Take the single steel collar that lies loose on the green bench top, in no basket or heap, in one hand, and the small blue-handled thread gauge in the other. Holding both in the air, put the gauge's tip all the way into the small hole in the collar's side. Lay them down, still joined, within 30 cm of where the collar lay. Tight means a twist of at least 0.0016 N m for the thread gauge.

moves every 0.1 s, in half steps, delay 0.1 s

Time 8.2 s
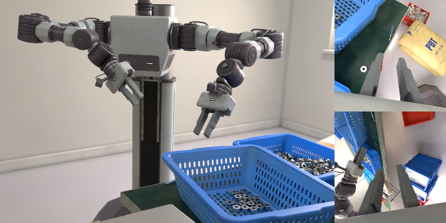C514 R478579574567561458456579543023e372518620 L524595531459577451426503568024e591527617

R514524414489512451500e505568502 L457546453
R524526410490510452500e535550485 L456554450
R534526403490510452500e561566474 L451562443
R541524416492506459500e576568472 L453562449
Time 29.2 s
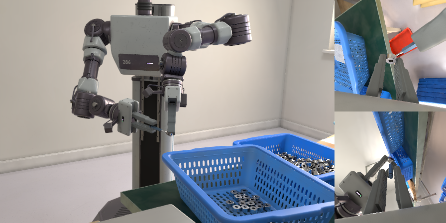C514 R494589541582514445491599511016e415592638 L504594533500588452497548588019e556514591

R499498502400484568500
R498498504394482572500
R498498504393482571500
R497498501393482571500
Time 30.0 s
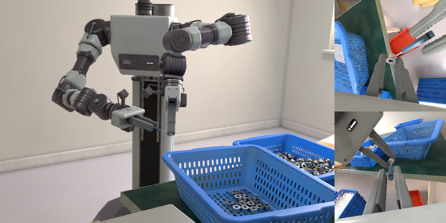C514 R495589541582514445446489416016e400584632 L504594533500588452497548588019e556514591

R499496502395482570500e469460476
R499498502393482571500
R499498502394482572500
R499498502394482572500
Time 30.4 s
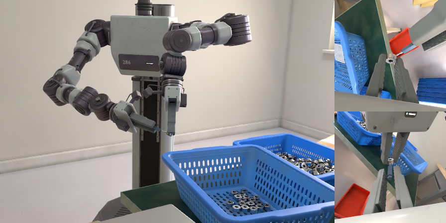C514 R495589541582514445480416449016e393577628 L504594533500588452497548588019e556514591

R499498502394482572500
R498498504393482571500
R498496504393482571500
R499498502395482570500e497456477
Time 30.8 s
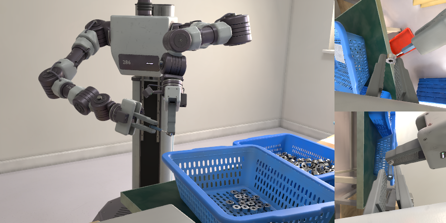C514 R495589541582514445529407520016e390569624 L504594533500588452497548588019e556514591

R499498502395482570500
R499498502394482572500
R501498503394482572500
R501496503393482571500
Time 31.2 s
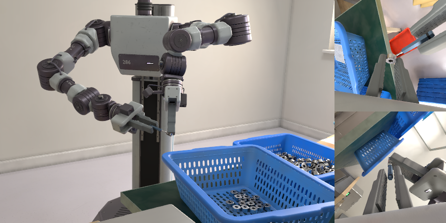C514 R495589540582514445556467576016e389560619 L504594533500588452497548588019e556514591

R499498502395482570500e514456478
R497498501395484570500
R497498501393482571500
R500498504394482572500
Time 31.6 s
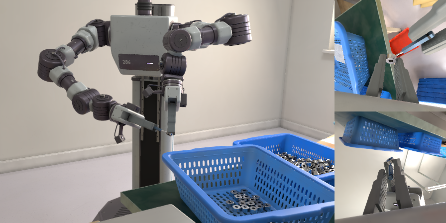C514 R495589540582514445542552575016e391551615 L504594533500588452497548588019e556514591

R499496502394482572500
R501498503400484568500e530460481
R499498502435490544500
R499498502472496518500
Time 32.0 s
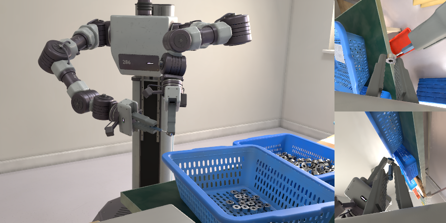C514 R495589540582514445503596528016e395543612 L504594533500588452497548588019e556514591

hold
hold
hold
R498498504500500500492
hold
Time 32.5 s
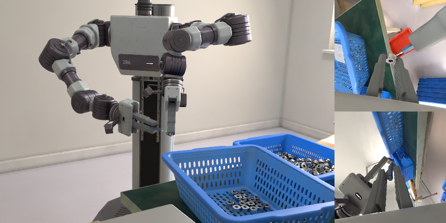C514 R495589540582514445494599516016e396541611 L504594533500588452497548588019e556514591

hold
hold
R499496502522504484500
R499496502560510457500
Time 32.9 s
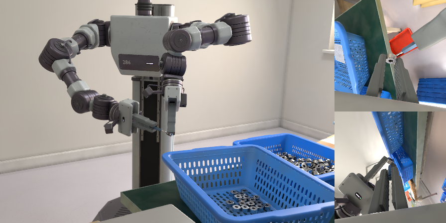C514 R495589540582514445495598517008e396541611 L504594533500588452497548588019e556514591

R499498502591516437500
R498498504603518429500
R498498504606518428500
R500498504606518427500e490542518
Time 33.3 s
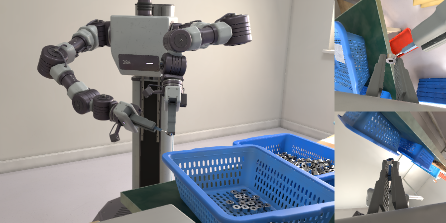C514 R495589540582514444535564568008e392548614 L504594533500588452497548588019e556514591

R499498502606518427500
R499498502604518428500
R499498502604518428500
R498496504606518428500
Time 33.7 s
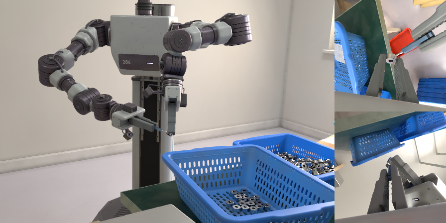C514 R495589540582514445557492582008e390556617 L504594533500588452497548588019e556514591

R498496504606518428500
R501496503604518428500
R501498503604518428500e512540518
R499498502606518428500
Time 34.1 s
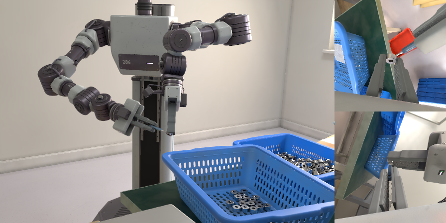C514 R495589540582514445536412531008e390565622 L504594533500588452497548588019e556514591

R499498502606518428500
R499498502606518428500
R499498502604518428500
R499496502606518427500
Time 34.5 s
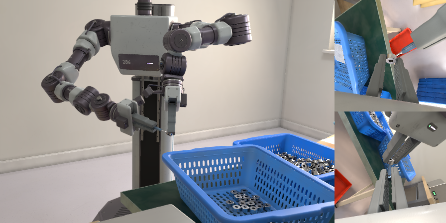C514 R495589540582514445495406467008e392573626 L504594533500588452497548588019e556514591

R499496502606518428500
R498496504603518429500e529530515
R499498502604518428500
R499498502604518428500
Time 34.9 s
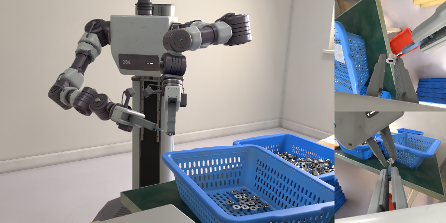C514 R495589540582514445449475418008e397581630 L504594533500588452497548588019e556514591

R499498502606518428500
R499498502606518428500
R499496502606518427500
R499496502604518428500
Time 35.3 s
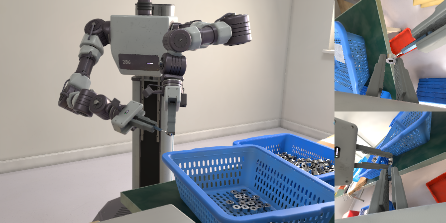C514 R495589540582514445446551433008e405587634 L504594533500588452497548588019e556514591

R499496502606518428500
R499498502604518428500e541512507
R499498502584514443500
R498498504544506469500
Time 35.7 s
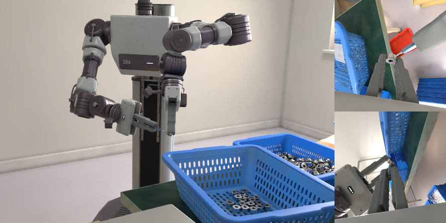C514 R495589540582514445486599505008e414591637 L504594533500588452497548588019e556514591

hold
hold
R499496502
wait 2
R499498502500500500508
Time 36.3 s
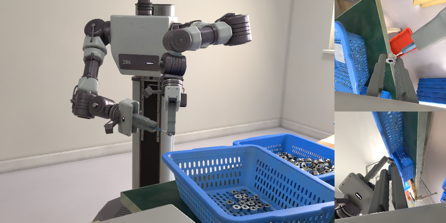C514 R495589540583514445494599516008e416591637 L504594533500588452497548588019e556514591

hold
hold
hold
R498496504477498514500
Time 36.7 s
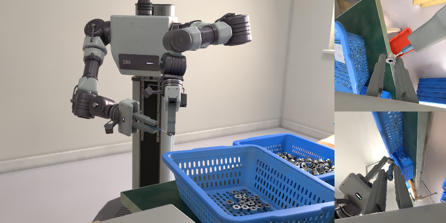C514 R495589540583514445494598516016e416591637 L504594533500588452497548588019e556514591

R498496504438490541500
R498498504407484562500
R497498501395482570500
R498500504394482572500
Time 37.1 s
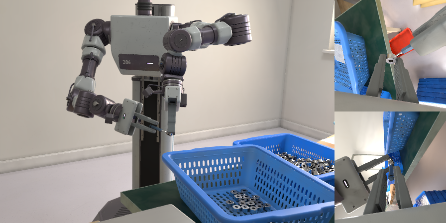C514 R495589540583514445466590471016e411590636 L504594533500588452497548588019e556514591

R498496504393482571500
R498498504394482572500
R498498504395484570500
R499498502394484572500
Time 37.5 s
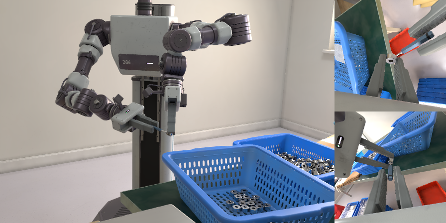C514 R495589540582514445443522421016e403586633 L504594533500588452497548588019e556514591

R498498504394482572500
R497496501394482572500e467458475
R498498504394482572500
R498498504394482572500
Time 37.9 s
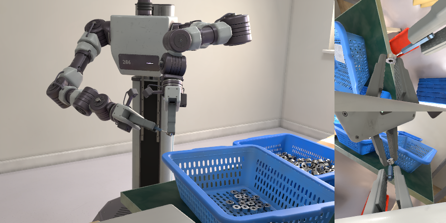C514 R495589540582514445459448425016e396579629 L504594533500588452497548588019e556514591

R498498504394482572500
R499496502393482571500
R499498502393482571500
R499498502394482572500
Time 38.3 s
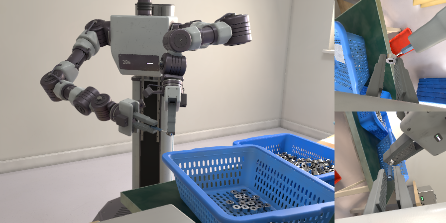C514 R495589540582514445511401492016e391572625 L504594533500588452497548588019e556514591

R498498504394482573500
R498498504394482572500e499452473
R498498504395482570500
R499498502395482570500
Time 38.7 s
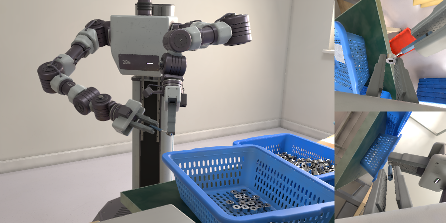C514 R495589540582514445551438560016e389563621 L504594533500588452497548588019e556514591

R499498502394482572500
R499498502394482572500
R499498502394482572500
R498498504393482571500
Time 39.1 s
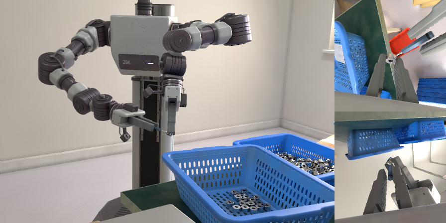C514 R495589540582514445552521583016e390554617 L504594533500588452497548588019e556514591

R498496504393482571500e522458479
R498498504394482572500
R499498502394482572500
R501498503417486555500
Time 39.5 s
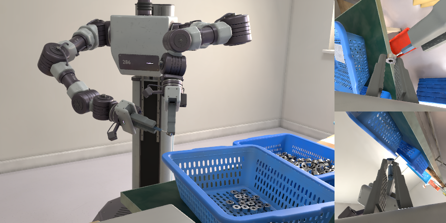C514 R495589540582514445514589543016e393545613 L504594533500588452497548588019e556514591

R499498502454492530500
hold
hold
hold
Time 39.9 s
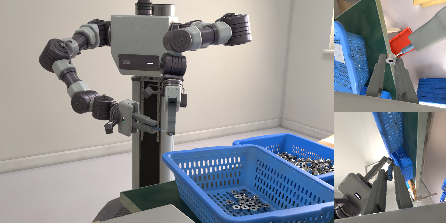C514 R495589540582514445494599515016e396542611 L504594533500588452497548588019e556514591

R498496504501500498492
hold
hold
R499498502
R499498502522504485500
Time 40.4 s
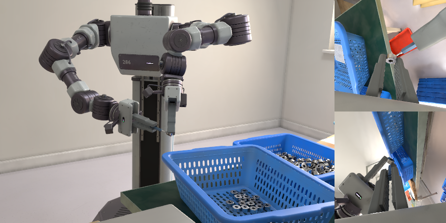C514 R495589540583513445494599516008e396542611 L504594533500588452497548588019e556514591

R499498502562512459500
R498498504593516438500
R498498504603518429500e485540515
R498498504606518428500
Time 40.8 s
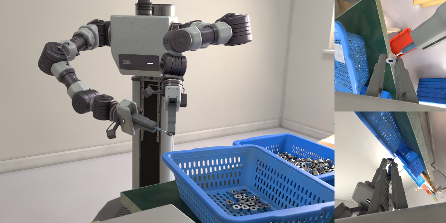C514 R495589540582514445518585549008e393546613 L504594533500588452497548588019e556514591

R501498503606518428500
R499498502606518428500
R499498502604518428500
R499496502604518428500
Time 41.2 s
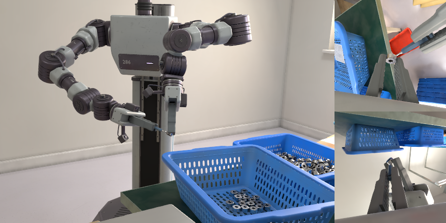C514 R495589540582514445553514583008e390554616 L504594533500588452497548588019e556514591

R499496502606518428500
R499496502606518427500e504540517
R498498504604518428500
R499498502606518428500
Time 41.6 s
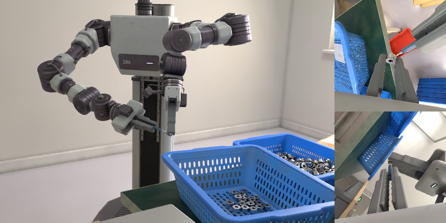C514 R495589540582514445548432555008e389563621 L504594533500588452497548588019e556514591

R499496502606518428500
R499496502606518428500
R501498503606518428500
R499498502606518428500
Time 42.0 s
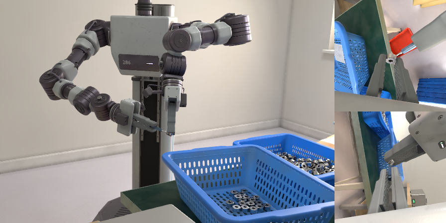C514 R495589540582514445507401485008e391571625 L504594533500588452497548588019e556514591

R499498502604518428500
R499498502604518428500
R499498502603518429500e529528515
R499496502606518428500
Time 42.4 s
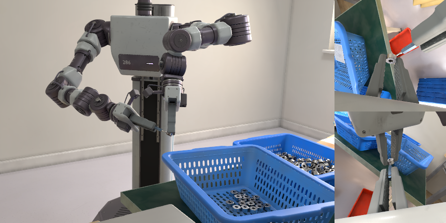C514 R495589540582514445460445427008e396580629 L504594533500588452497548588019e556514591

R498498504606518428500
R500498504606518427500
R499498502606518427500
R499496502606518428500
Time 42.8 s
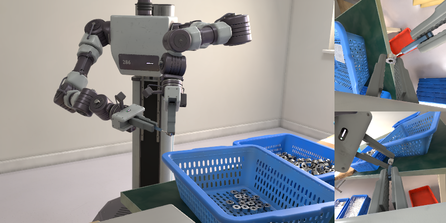C514 R495589540582514445443519420008e402586633 L504594533500588452497548588019e556514591

R499496502606518428500
R499496502604518428500
R499498502604518428500
R499498502584514443500
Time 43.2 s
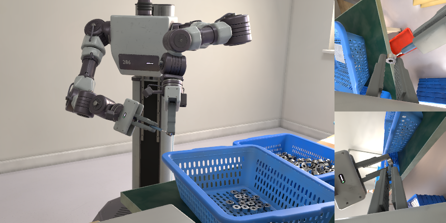C514 R495589540582514445464588469008e412591636 L504594533500588452497548588019e556514591

R499498502544506469500
R498496504514502489500
R498496504
hold
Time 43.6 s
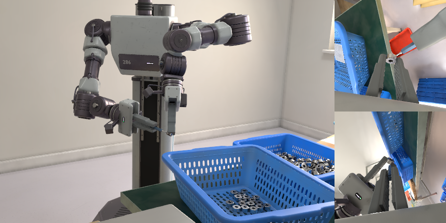C514 R495589540582514445494598516008e417592637 L504594533500588452497548588019e556514591

hold
hold
R499498502497500501508
hold
R499498502500500500500
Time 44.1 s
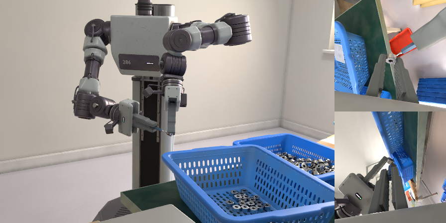C514 R495589540582514445494599516008e417592637 L504594533500588452497548588019e556514591

hold
R498496504478496515500
R498498504438490541500
R497498503407484562500e452482485
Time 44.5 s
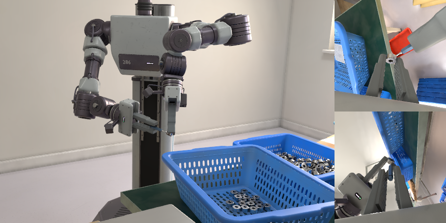C514 R495589540582514445494599515016e417592637 L504594533500588452497548588019e556514591

R497498503394482572500
R497496501394482572500
R499498502394482572500
R498498504394482572500
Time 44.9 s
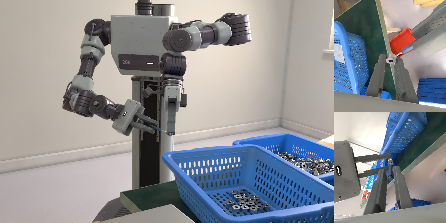C514 R495589540582514445453570447016e407588634 L504594533500588452497548588019e556514591

R498498504393482571500
R498498504393482571500
R498498504393482571500e464462478
R498498504394482572500
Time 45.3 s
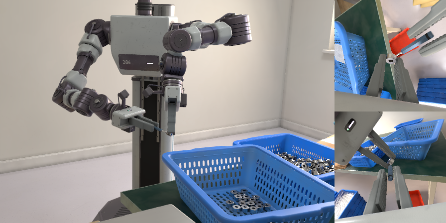C514 R495589540582514445446490416016e400583631 L504594533500588452497548588019e556514591

R499498502392482573500
R499498502393482571500
R499498502395484570500
R498498504395484570500
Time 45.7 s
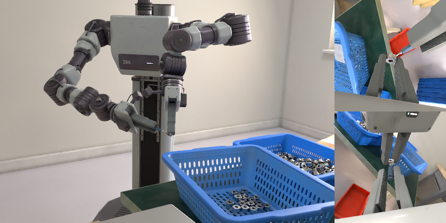C514 R495589540583514445475422442016e393575627 L504594533500588452497548588019e556514591

R498498504394482572500
R497498503394482572500
R499496502394482572500e493452475
R499498502394482572500
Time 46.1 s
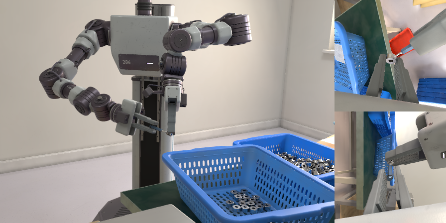C514 R495589540582514445529406520016e390568623 L504594533500588452497548588019e556514591

R499496502395482570500
R498498504394482572500
R498498504394482572500
R499498502394482572500
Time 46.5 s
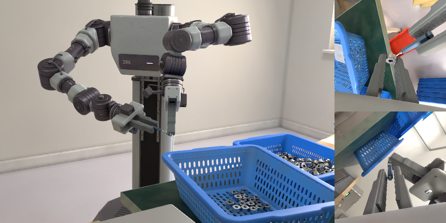C514 R495589540582514445556467576016e389559619 L504594533500588452497548588019e556514591

R499498502395482570500e517456477
R499498502393482571500
R500498504393482571500
R498498504393482571500
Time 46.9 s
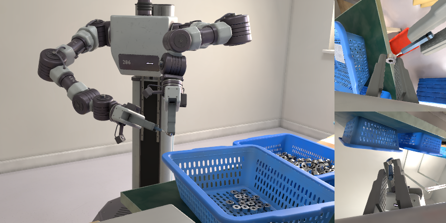C514 R495589540582514445541552575016e392550614 L504594533500588452497548588019e556514591

R498498504394482572500
R499498502416486557500
R499498502454492530500
R499498502485498509500
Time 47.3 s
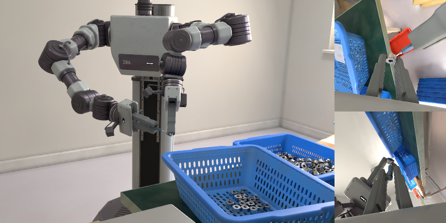C514 R495589540582514445502596528016e396542611 L504594533500588452497548588019e556514591

hold
hold
R498498504500500500492
hold
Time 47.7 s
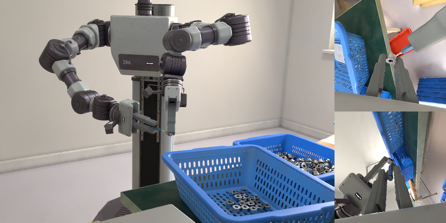C514 R495589540582513445494599515016e396542611 L504594533500588452497548588019e556514591

hold
hold
R499498502509502495500
R499498502541508472500e496512505
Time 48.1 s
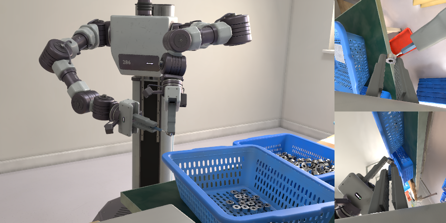C514 R495589540582514445494599515008e396542611 L504594533500588452497548588019e556514591

R498498504578514447500
R498498504600516432500
R498498504606516428500
R498496504606518427500
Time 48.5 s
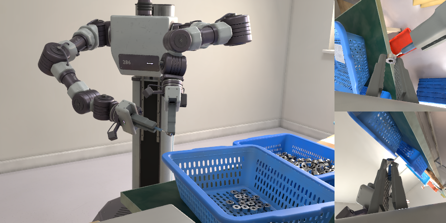C514 R495589540582514445524579556008e393546613 L504594533500588452497548588019e556514591

R499498502606518428500
R499498502604518428500
R499498502606518428500e496542518
R498498504605518430500
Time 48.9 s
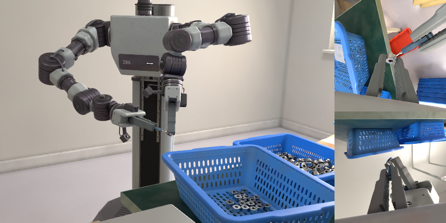C514 R495589540582514445555502583008e390556617 L504594533500588452497548588019e556514591

R498496504606518428500
R498496504604518428500
R499496502604518428500
R499496502606518428500
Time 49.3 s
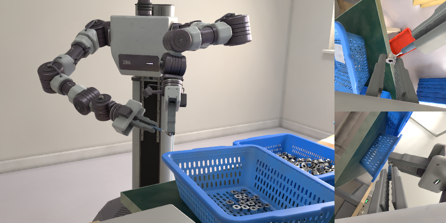C514 R495589540582514445545424548008e390564621 L504594533500588452497548588019e556514591

R499498502606518428500e514536517
R499498502606518428500
R499498502606518428500
R498498504606518427500
